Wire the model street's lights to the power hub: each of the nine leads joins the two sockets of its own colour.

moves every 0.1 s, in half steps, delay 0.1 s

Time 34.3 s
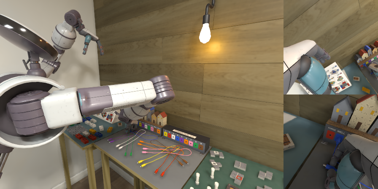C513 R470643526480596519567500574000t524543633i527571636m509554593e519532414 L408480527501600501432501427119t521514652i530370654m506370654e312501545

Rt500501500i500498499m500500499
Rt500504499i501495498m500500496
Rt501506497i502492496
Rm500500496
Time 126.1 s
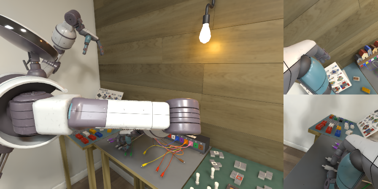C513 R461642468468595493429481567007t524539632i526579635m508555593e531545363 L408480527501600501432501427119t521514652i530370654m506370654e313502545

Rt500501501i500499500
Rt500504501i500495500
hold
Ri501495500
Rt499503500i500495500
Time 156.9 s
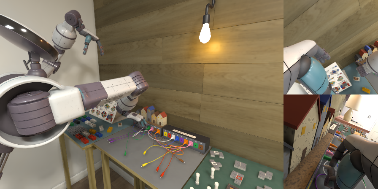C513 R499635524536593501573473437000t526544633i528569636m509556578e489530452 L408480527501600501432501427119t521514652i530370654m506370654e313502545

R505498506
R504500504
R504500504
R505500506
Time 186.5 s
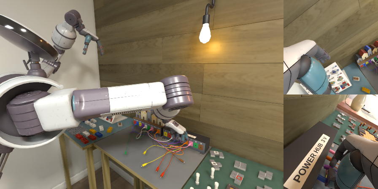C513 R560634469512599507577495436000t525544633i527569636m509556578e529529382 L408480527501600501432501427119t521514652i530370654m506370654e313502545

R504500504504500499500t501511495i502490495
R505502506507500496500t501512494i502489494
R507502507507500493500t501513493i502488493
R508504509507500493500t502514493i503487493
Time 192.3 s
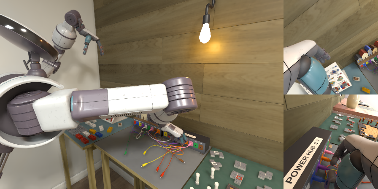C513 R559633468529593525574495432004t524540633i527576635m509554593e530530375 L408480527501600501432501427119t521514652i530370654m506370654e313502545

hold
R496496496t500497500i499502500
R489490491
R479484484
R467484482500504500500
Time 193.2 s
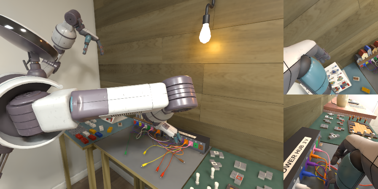C513 R545629463533592519558496419008t524538633i526578635m509554593e530530381 L408480526501600501432501427119t521514652i530370654m506370654e313502545

R398506505498586507500e478514602
R399504503500586506500e474490595
R399502503500588506500e476494580
R401500502500588506500e479492560
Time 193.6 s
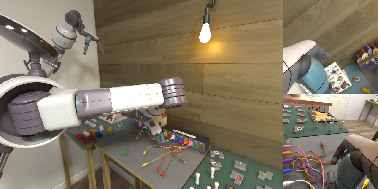C513 R527630463536593502511498401008t524538633i526578635m509554593e526531395 L408480527501600501432501427119t521514652i530370654m506370654e313502545

R401504502501588507500e489504532
R405500504503588506500e497514511
R404504502504588507500e506526489
R405506501505588506500
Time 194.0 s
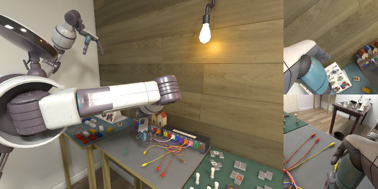C513 R506630462529594483451499413008t524538633i526578635m509554593e524531403 L408480527501600501432501427119t521514652i530370654m506370654e313502545

R404506499505588506500e517538451
R405506498504586504500e519538438
R410508497506582503500e519528433
R418512497506576503500e518518431
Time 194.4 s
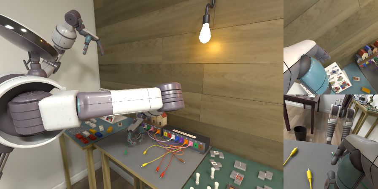C513 R486631462514595473410500456008t524538633i526578635m509554593e527537395 L408480527501600501432501427119t521514652i530370654m506370654e312501545

R432512498506562503500
R449508501504546504500
R470504500503526503500
hold
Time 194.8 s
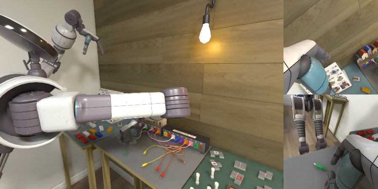C513 R471633461502596472400501498008t524538633i526578635m509554593e529540385 L408480527501600501432501427119t521514652i530370654m506370654e313502545

hold
hold
R499510487
R500520473
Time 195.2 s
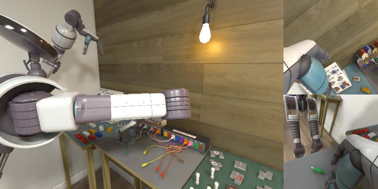C513 R470633462500596472400500502008t524538633i526578635m509554593e529540383 L408480527501600501432501427119t521514652i530370654m506370654e313502545

R499530463501498501500
R498534466
R498534474
R499530487
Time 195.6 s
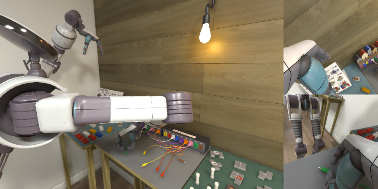C513 R470639455499596473400500502008t524538633i526578635m509554593e530544378 L408480527501600501432501427119t521514652i530370654m506370654e313502545

R499522496
R500514500
R500506500
Rt499500501
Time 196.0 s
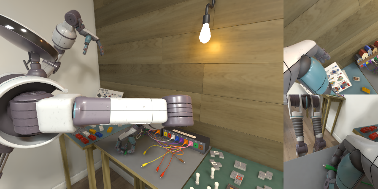C513 R470643454499596473400500502007t525538632i526578635m509554593e530545378 L408480527501600501432501427119t521514652i530370654m506370654e313502545

hold
Ri500500501
Rt499501501i500499500
Rt499504501i500496501
hold
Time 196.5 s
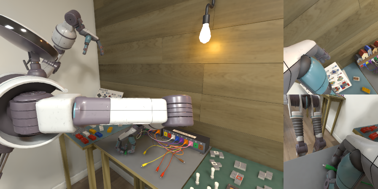C513 R470643454499596473400500502007t525539633i526578635m509554593e530545378 L408480527501600501432501427119t521514652i530370654m506370654e313502545

Ri501495501
R500506500t500502500i501495500
Rt500502500i501495500
Rt499503501i500495500
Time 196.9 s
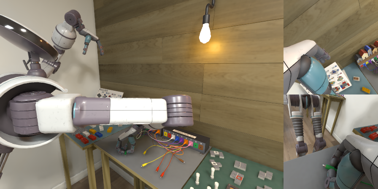C513 R470643454499596473400500502000t525542632i527571635m509554593e530545378 L408480527501600501432501427119t521514652i530370654m506370654e313502545

Rt500499500i500499499m500500499
Rt500502499i500497498m500500497
Rt500505498i501495497m500499496
Rm500500496
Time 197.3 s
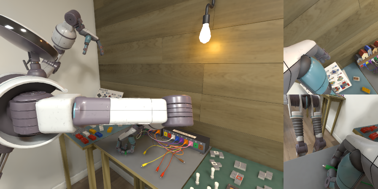C513 R470643454499596473400500502000t525543632i527570635m509554591e530545378 L408480527501600501432501427119t521514652i530370654m506370654e313502545

Rt500506499i501494498m500500496
Rm500500496
Rm500500496
Rm500500496
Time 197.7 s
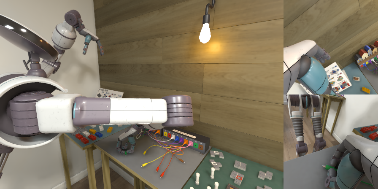C513 R470643454499596473400500502000t524543632i527569635m509554586e530545378 L408480527501600501432501427119t521514652i530370654m506370654e313502545

Rt501508497i501493496m500500496
R500500500t501512495i502489494m500500496
R500492500t502513494i503488493m500501497
R500480500t502514494i503487493m500501498
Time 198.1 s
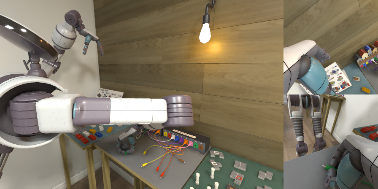C513 R470643453499596473400500502000t524544632i527569635m509554581e530545378 L408480527501600501432501427119t521514652i530370654m506370654e313502545

R506466500500496500500t501510496i501491495m500501498
R520448498500482500500t501506498i497495498m500501498e500468508
R538436497499464499500
R568440497500442494500t502507497i500494497
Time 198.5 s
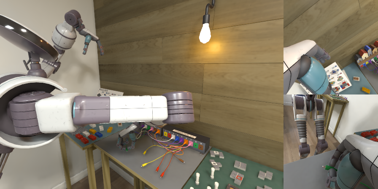C513 R474633453503596474401500489000t524544633i527569635m509556578e530539378 L408480527501600501432501427119t521514652i530370654m506370654e313502545

R595454494500424494500t502509496i501492496
R615474491500414494500t503510495i502491495e493468534
R626490492502412493500t503511494i502490494e493472528
R631502488503412492500t502513494i502489494e497476511
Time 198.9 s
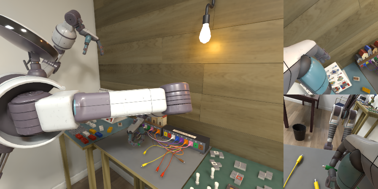C513 R496627452519597483422504438000t524544633i527568635m509556578e529533383 L408480527501600501432501427119t521514652i530370654m506370654e313501545

R632508486503412492500t502514493i502487493e500480494
R632510486503412492500e502480482
R632510486504410493500e504478463
R632512486506410495500e506478445
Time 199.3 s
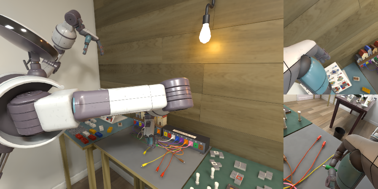C513 R520628450526596499465508407000t524544633i527568635m509556578e530530381 L408480527501600501432501427119t521514652i530370654m506370654e313502545

R634512485506410495500e507484431
R636512485507412496500e506484415
R635514484507412496500
R631514485506414497500e501514392
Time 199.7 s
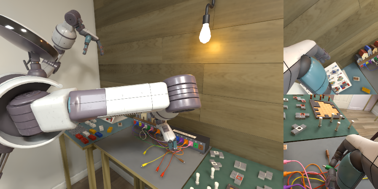C513 R547631448521596519526513404000t524544633i527568635m509556578e531527368 L408480527501600500432501427119t521514652i530370654m506370654e313502545

R621514486506422497500e498526395
R601512488507440499500e496518419
R572512493504456499500
R543502499503476497500
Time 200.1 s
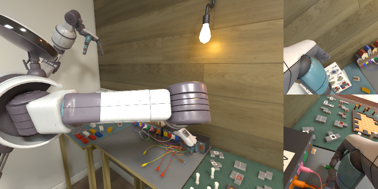C513 R569634446508595529568516428000t524544633i527568635m509556578e531530350 L408480527501600501432501427119t521514652i530370654m506370654e312502545

hold
Rt502512494i502489494
Rt502508496i502493496
R500500500501500499500t502506497i501495497
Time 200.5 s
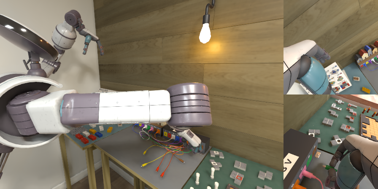C513 R572634446507595531573516433000t524544633i527568635m509556578e530530346 L408480527501600501432501427119t521514652i530370654m506370654e312502545

hold
hold
hold
R510502510499502501500
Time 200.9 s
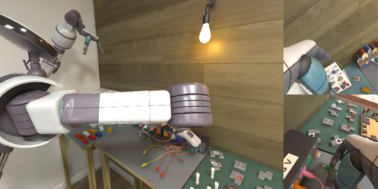C513 R572634446507595531573516433000t525544633i527569635m509556578e530530346 L408480527501600501432501427119t521514652i530370654m506370654e312502545

R520504522499504501500
R526504531499504501500
R526504531499504501500
R519502523
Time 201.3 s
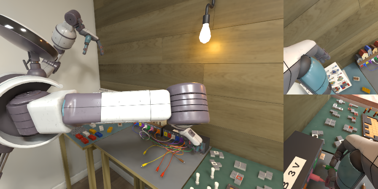C513 R576635451507595530571516431000t525544633i527569635m509556578e531531351 L408480527501600501432501427119t521514652i530370654m506370654e312502545

R512500513500502500500
R507500507
R505498506
R504500504
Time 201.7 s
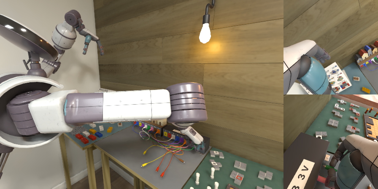C513 R578635454507595530570516431000t525544633i527569635m509556578e531531356 L408480527501600501432501427119t521514652i530370654m506370654e313502545

R505500506
R505500506
R507500507t501508497i501493497
R508500509t502509496i502491496
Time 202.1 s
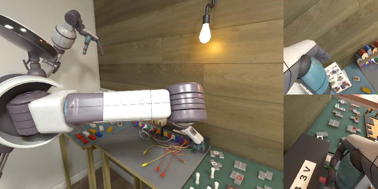C513 R579635454507595530570516431000t525544633i527569635m509556578e531531357 L408480527501600501432501427119t521514652i530370654m506370654e312502545

R508500509t502510495i502490495
R508500512t503512494i502489493
R509500513t503513494i502487493
R509502513i503487492
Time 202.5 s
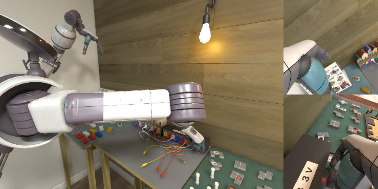C513 R580635455507595530570516431000t523545632i527569636m509556578e531532358 L408480527501600501432501427119t521514652i530370654m506370654e312502545

R510502510
R508502509
hold
hold
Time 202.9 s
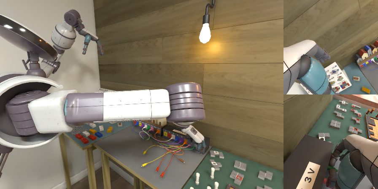C513 R581635456507595530570516430000t522545632i530569636m509556578e531532359 L408480526501600501432501427119t521514652i530370654m506370654e312502545

R508502512t506513494i500486492
hold
R508502512
hold
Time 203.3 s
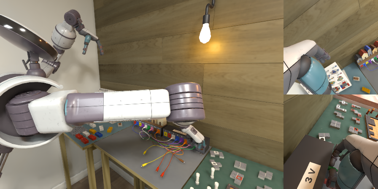C513 R581635456507595530570516430000t522545632i531569636m509556578e531532359 L408480526501600501432501427119t521514652i530370654m506370654e313502545

Rt504513494
hold
Rt503510496i499488493
R504502504t501503499i499496498
R500500500t501499500i501500500e500492500
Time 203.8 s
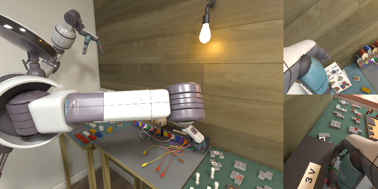C513 R581635456508595530570516430000t521545632i530569636m509556578e531532359 L408480526501600501432501427119t521514652i530370654m506370654e312502545

R497500497i501501500
Rt501499500i501502500
R493500493501500499500t500499500
R486502488t500496500i501503500
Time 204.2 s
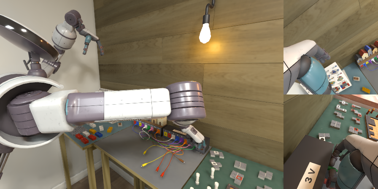C513 R581635456507595530570516431000t522544632i531570636m509556578e531531359 L408480527501600501432501427119t521514652i530370654m506370654e313502545

R484502482503500497500t500496500i501504500
R485500484503500497500i500503500
R489500488503502497500t501499500i498503500m500499506
Rt501501501i497502500m500499507
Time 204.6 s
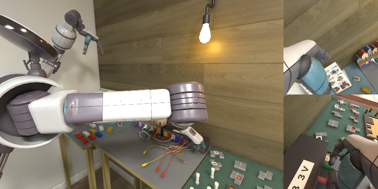C513 R578635453509594531570516431005t522540632i532574636m509556578e531531354 L408480527501600501432501427119t521514652i530370654m506370654e313502545

Rt502501501i497501500m500500507
Rm500500508
R500500500t501499500i498501499m500500507
R497494494t500498500i498503499m500499506
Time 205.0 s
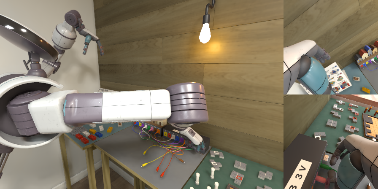C513 R577635453510594532570516430004t524540633i528576636m509555587e531531354 L408480527501600501432501427119t521514652i530370654m506370654e313502545

R490490490
R479484481
R468482472499506501500
R459482470497534500500
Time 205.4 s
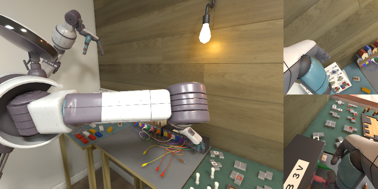C513 R575633451510594532570516430007t524539633i526578635m509554593e531530351 L408480527501600501432501427119t521514652i530370654m506370654e313502545

R450488476494564497500e503494544
R447496484492582497500e504500575
R452500493490588498500e504510586
R452504495489592502500e501518586
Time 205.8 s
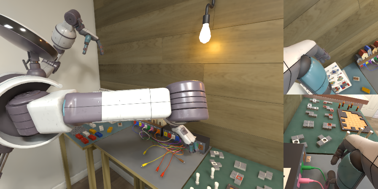C513 R567630445522594524540514409007t524539633i526579635m509554593e531529356 L408480526501600501432501427119t521514652i530370654m506370654e312501545

R455502496490592504500e499520578
R458500496490592504500e496520564
R458506493491590505500
R461508496493588507500
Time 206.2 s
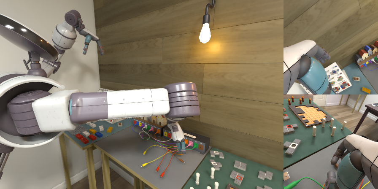C513 R557631442529596498470507405007t524539633i526579635m509554593e531535372 L408480527501600501432501427119t521514652i530370654m506370654e313502545

R466510496493582507500
R472514493494566508500
R479512495497546506500
R487508495498526504500
